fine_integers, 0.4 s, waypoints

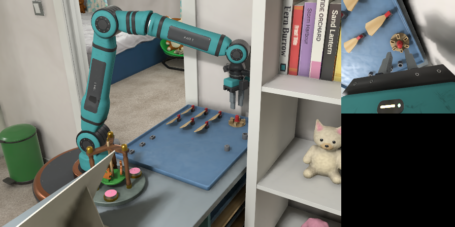R 738 172 875, 0 -1 -100, 38 93 -1, 34. Camera 1266 -1148 1494, -49 76 -42, 85 52 -6
73773,17217,87498,-6026,-30827,142,3387

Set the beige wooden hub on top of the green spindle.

73989,17944,85675,-5975,-30886,52,3387
